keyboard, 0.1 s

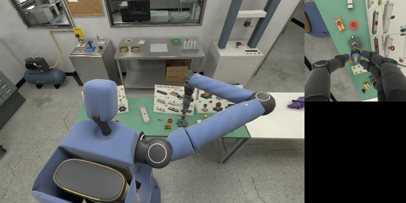R 259 996 793, 1 100 1, 42 -1 91, 30, tips 0 -28 177, 15 26 178, -15 25 178. Base. Camera 2012, -3 74 67, 100 3 0

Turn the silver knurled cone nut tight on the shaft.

> q3 z2 thumb 0 1 1
